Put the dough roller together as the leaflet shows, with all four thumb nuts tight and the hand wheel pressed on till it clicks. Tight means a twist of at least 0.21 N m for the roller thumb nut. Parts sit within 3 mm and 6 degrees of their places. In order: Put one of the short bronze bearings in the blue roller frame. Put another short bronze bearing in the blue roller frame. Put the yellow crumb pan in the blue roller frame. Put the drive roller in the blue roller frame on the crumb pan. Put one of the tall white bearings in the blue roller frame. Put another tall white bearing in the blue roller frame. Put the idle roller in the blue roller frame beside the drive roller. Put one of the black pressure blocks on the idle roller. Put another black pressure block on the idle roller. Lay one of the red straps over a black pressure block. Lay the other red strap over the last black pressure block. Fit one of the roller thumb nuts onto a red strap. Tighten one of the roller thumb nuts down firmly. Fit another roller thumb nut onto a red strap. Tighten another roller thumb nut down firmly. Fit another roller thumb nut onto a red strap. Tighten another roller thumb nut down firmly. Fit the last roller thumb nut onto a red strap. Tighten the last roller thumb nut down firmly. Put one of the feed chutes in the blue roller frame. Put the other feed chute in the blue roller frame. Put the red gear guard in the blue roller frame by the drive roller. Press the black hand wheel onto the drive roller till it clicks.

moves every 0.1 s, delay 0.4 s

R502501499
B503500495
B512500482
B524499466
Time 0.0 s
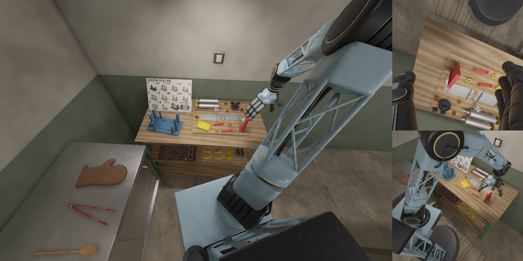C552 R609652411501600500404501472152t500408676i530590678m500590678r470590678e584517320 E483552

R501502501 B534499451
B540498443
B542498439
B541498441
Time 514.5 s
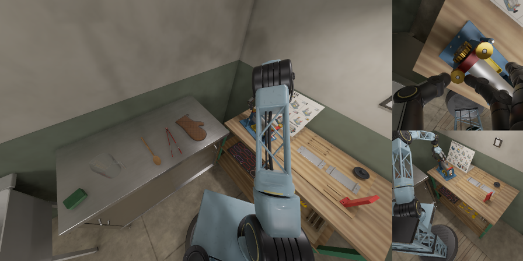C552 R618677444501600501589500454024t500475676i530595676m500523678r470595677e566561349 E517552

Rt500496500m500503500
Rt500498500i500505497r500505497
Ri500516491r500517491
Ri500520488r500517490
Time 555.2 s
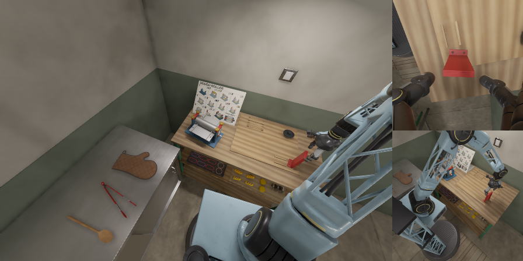C552 R676677349500600501561500579084t500445676i530623659m500552678r470624658e614527301 E517552

R501517501
R501517500
R501516500
R502511499
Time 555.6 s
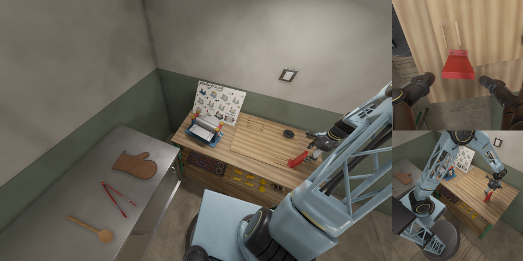C552 R676680349500600501561500580084t500445676i530623659m500552678r470624658e614528302 E517552

R502506499
hold
hold
hold
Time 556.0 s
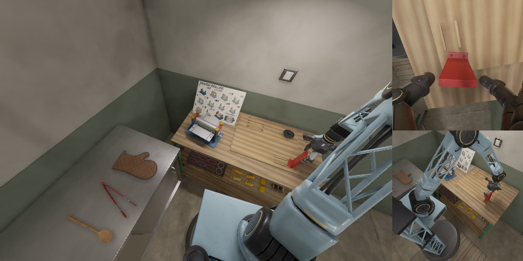C552 R676686349499600501560500580084t500445676i530623659m500552678r470624658e618531303 E517552

hold
Rt500503500i500502498m500496500
Rt500505500m500495500
Rm500495500
Rt500505500m500495500
Rt500505500m500495500
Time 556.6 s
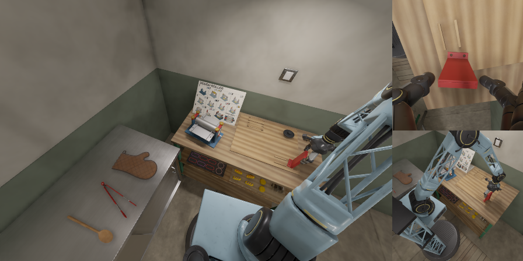C552 R676687349499600502560499580084t500445676i530623659m500552678r470624658e619532304 E517552

Rt500505500m500495500
Rt500505500m500495500
Rt500505500m500501500
Rt500503500i500502498m500495500
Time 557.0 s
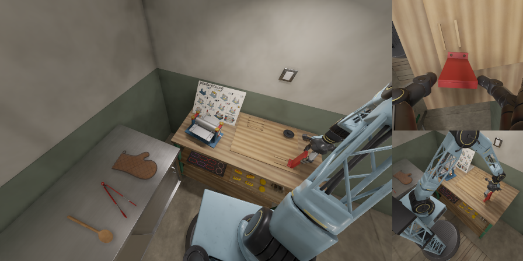C552 R676687349499600502560499580074t500449676i530622659m500547678r470624658e619532304 E517552

Rt500510498i500499500m500483497r500498502
Rt500517496i500496503m500471493r500494505
Rt500520496i500493505m500469492r500490508
R501497500t500521496i500494504m500468492
R501490500i500496502r500492506
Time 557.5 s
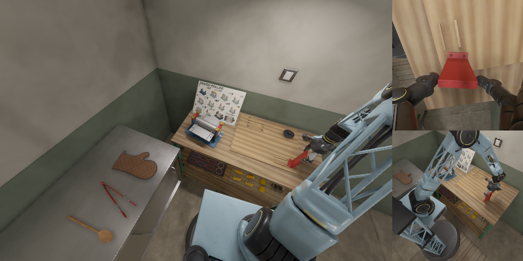C552 R676687349499600502560499580067t500454676i530622659m500545678r470624658e619532304 E517552

R501477500r500492505
R501462500i500502499r500492505
R488456503r500492505
R467460508r500492505
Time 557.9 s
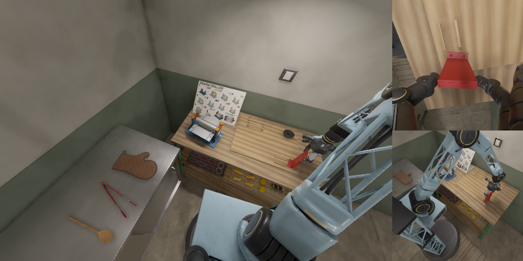C552 R676686349499600501560499580064t500455676i530609669m500542678r470615665e618531304 E517552

R449469513500499500500
R440477514
R438482514
R438485514
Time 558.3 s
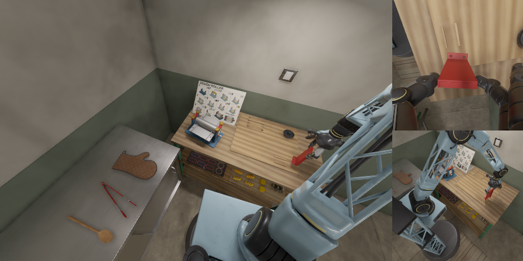C552 R674672350500600502560499580063t500455676i530606672m500542678r470606671e611524299 E517552

R437486515
R437487515499499501500
R437487516
R438487517
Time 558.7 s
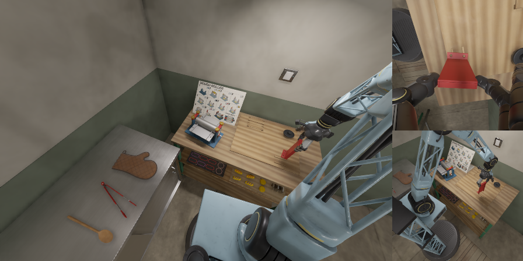C552 R653662355500600502560498580063t500455676i530608670m500542678r470600675e594515293 E517552

R439487519
R439487520500499501500
R439487523
R440487525
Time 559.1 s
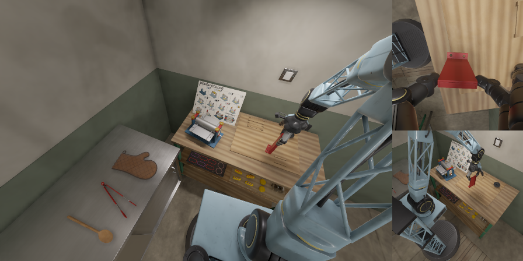C552 R622655363500600501559499581063t500455676i530608670m500542678r470600675e580509287 E517552

R441487526
R442488528
R443488530500499501500
R444488532
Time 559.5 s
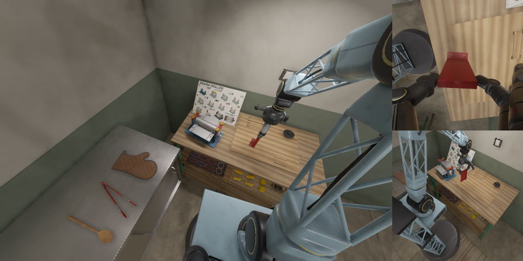C552 R599649370500600501559499581063t500455676i530608670m500542678r470600675e570507284 E517552

R444488533
R445488534
R446488536
R447488537
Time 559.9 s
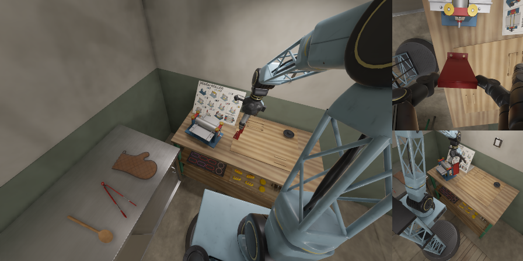C552 R570643384500600501558499581063t500455676i530608670m500542678r470600675e564508287 E517552

R448489538500499501500
R448489538
R448489539
R448489539
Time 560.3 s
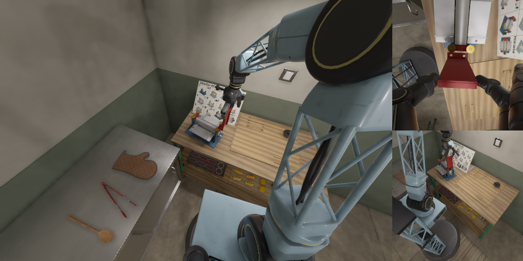C552 R545637399500600501558499581063t500455676i530608670m500542678r470600675e557511296 E517552

R448494539501499500500
R448500539
R452513536
R459528531
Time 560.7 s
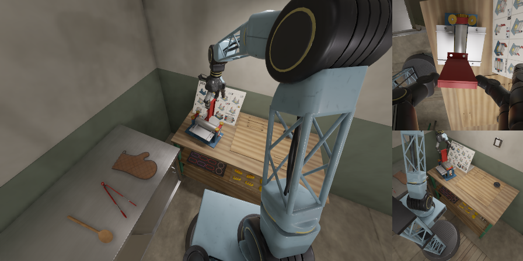C552 R522632416500600500557500582063t500455676i530608670m500542678r470600675e549519309 E517552

R472539521
R487542510
R498540502
R503537499
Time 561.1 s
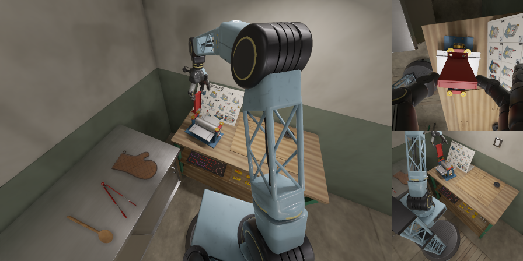C552 R500632433500600500557500582063t500455676i530608670m500542678r470600675e539531325 E517552

R502537499
R502536500
R502536499
R502535499
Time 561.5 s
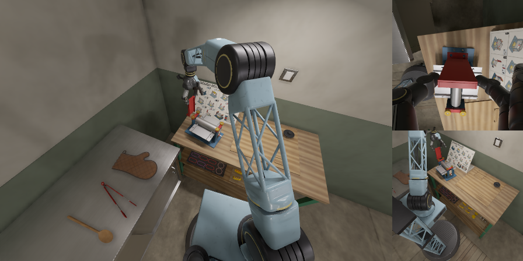C552 R491649439500600500557500582063t500455676i530608670m500542678r470600675e533542334 E517552

R502533499
R502528499
R502519499
R501510499
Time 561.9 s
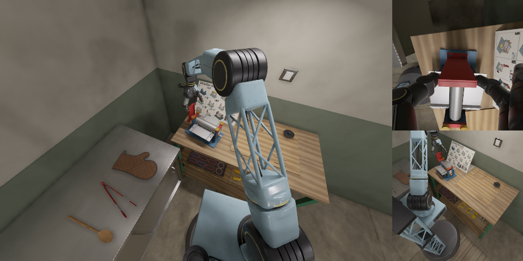C552 R492664439500600501557499582063t500455676i530608670m500542678r470600675e532546338 E517552

R501504499
hold
hold
hold
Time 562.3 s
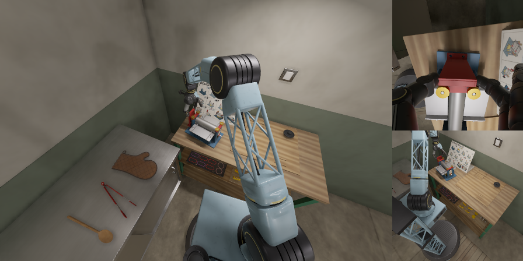C552 R492677439500600501557499582063t500455676i530608670m500542678r470600675e531551341 E517552

hold
hold
R502499500
hold
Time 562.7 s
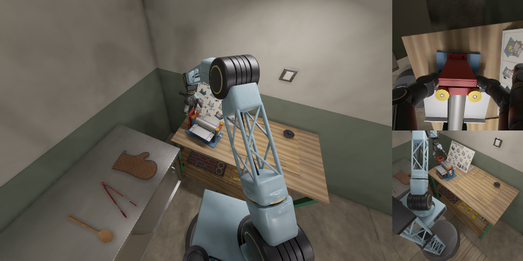C552 R492678439500600501557499582063t500455676i530608670m500542678r470600675e530551342 E517552

R501499499
hold
hold
R504502500
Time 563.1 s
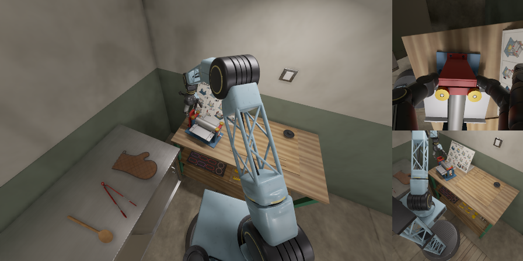C552 R492678439500600501557499582063t500455676i530608670m500542678r470600675e530551342 E517552

R507503501
R507503500
R505502500
hold
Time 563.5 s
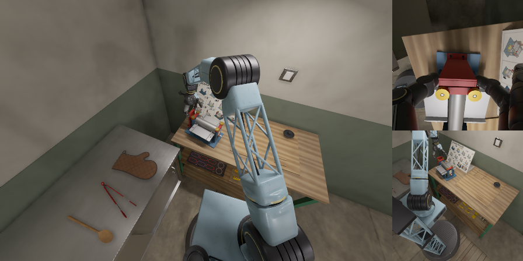C552 R492677439500600501557499582063t500455676i530608670m500542678r470600675e530551341 E517552

hold
hold
R502501499
R502504499
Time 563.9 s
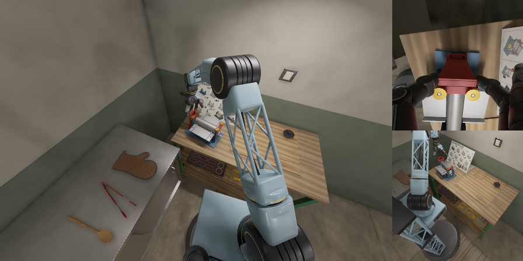C552 R493678439500600501557499582063t500455676i530608670m500542678r470600675e531552342 E517552

R502506499
R501506499
R501505499
R501506499
R501506499
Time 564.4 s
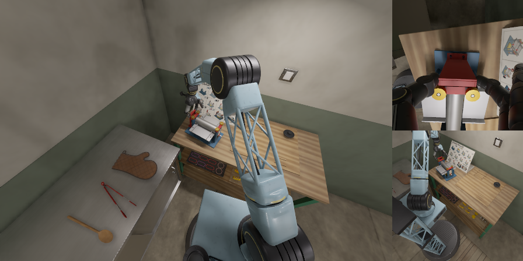C552 R494679439500600501557499582063t500455676i530608670m500542678r470600675e531552342 E517552

R501506499
R502505499
R502504500
R501503500
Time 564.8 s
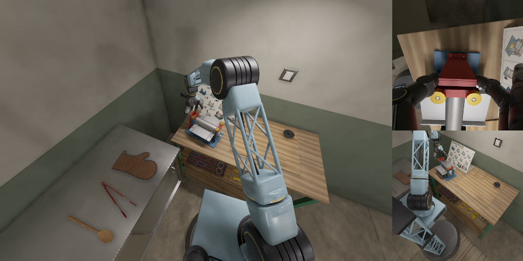C552 R494682439500600501557499582063t500455676i530608670m500542678r470600675e531553343 E517552

R501503500
R501500499
hold
hold
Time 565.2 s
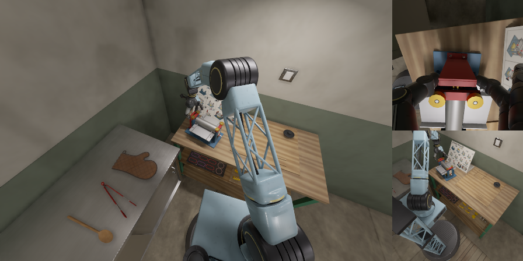C552 R494684439500600501557499582063t500455676i530608670m500542678r470600675e531554344 E517552

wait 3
Rt500519496m500470492
R502501500t500509499m500485498
R502500500t500499500m500500501
Rm500501500
R501499500
R501494500t500499500m500500499
R501488500m500501500
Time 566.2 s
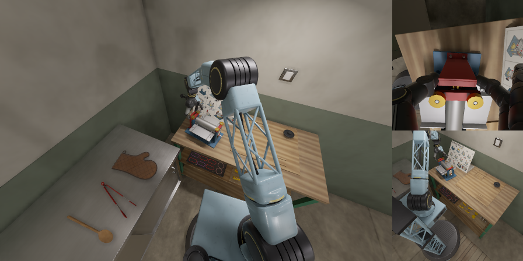C552 R494684439500600501557499582064t500455676i530608670m500542678r470600675e531554343 E517552

R502478499t500495500i500502499m500505500r500503498
R502471499t500491500i500508494m500508500r500513492
R501473499t500493500i500507495r500518488
R501481499i500509493r500518487
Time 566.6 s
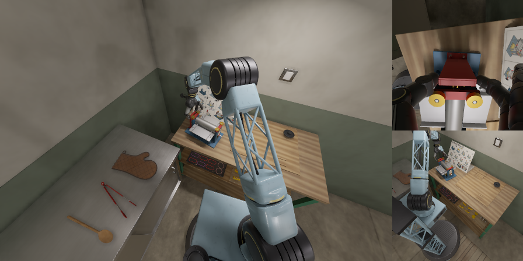C552 R494683439500600501557499582068t500453676i530608670m500545678r470600675e531553343 E517552

R501491500i500509493
R502496500i500505496r500507494
R502499499i500508493r500504496
Ri500505496
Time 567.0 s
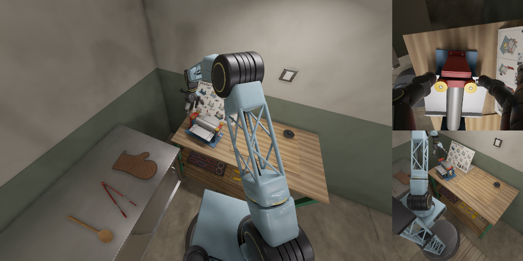C552 R494672439500600502557499582081t500447676i530613666m500551678r470611668e532548340 E517552

Ri500504496r500502498
hold
Ri500501499r500501500
R501500500t500494502i500496504m500506502r500496504
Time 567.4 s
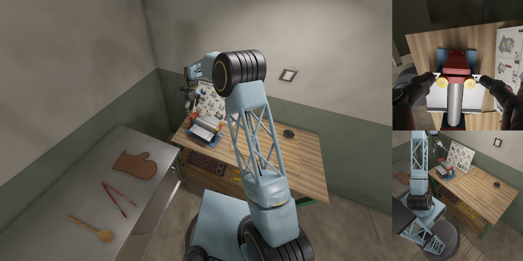C552 R494669439500600501557499582083t500446676i530621660m500552678r470623659e532547339 E517552

Rt500481504i500485512m500518503r500485512
Rt500474503i500476517m500524502r500475517
Rt500471499i500477515m500530499r500474516
Rt500481498i500481510r500480511
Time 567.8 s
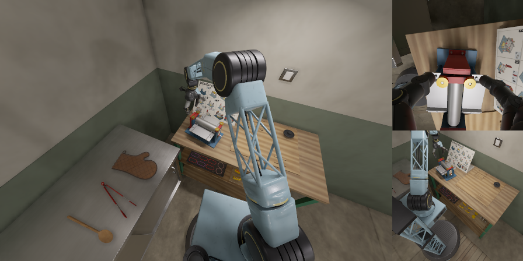C552 R494669439500600501557499582083t500446676i530624657m500552678r470625657e532547339 E517552

Rt500488497i500487505m500512497r500488505
Rt500493498
Rt500496498m500501499r500498500
R502499499t500500499i500498500m500499500r500499500
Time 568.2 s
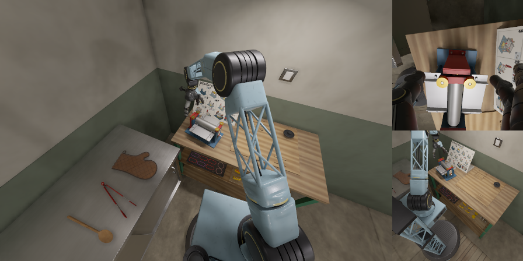C552 R494669439500600501557499582135t500420679i530603673m500579681r470602673e532547339 E517552

R503493500t500504499i500495500m500495500r500495500
R508487500500499500500t500507499i500492500m500492500r500492500
R522484498500497501500t500509500i500491500m500490500r500490500
R539486496500495501500t500510500i500490500m500490500r500490500
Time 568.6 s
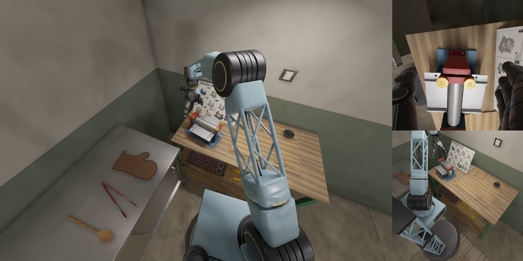C552 R494669439500600501557499582152t500408677i530590678m500590678r470590678e532547339 E517552

R555492494500493500500t500509500i500490500m500490500r500490500
R563500493499492500500t500507500i500490500m500490500r500490500
R566506492499492500500t500506500i500490500m500490500r500490500
R567510492500493500500t500506500i500489500m500489500r500489500
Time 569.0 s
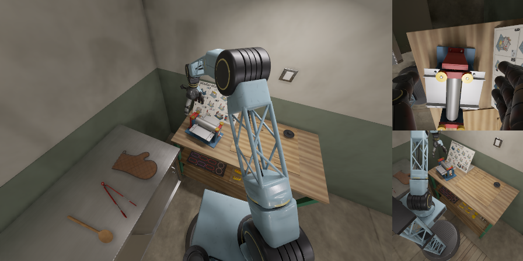C552 R498664439500600501555499584142t500416676i530581678m500581678r470581678e535544337 E517552

R567511492500493500500t500507500i500496500m500496500r500496500
R567512493500494500500t500508499i500496500m500496500r500496500
R567513493500494500500t500509499i500496500m500496500r500496500
R567512492500494500500t500499500i500498500m500499500r500499500
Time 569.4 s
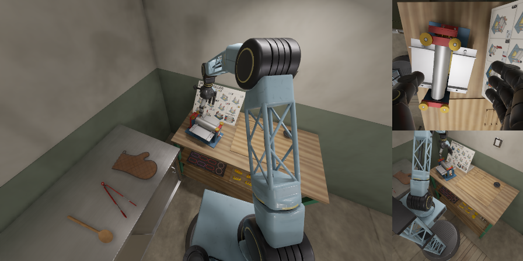C552 R523663436499600501545500589120t500425677i530569678m500569678r470568678e548538334 E517552

R566511492500493500500t500505501i500494500m500495500r500495500
R566512492500493500500t500500499i500499500m500499500r500499500
R566513492499494500500t500505500m500499500
R567513492499494500500t500506500i500498500m500497500r500497500
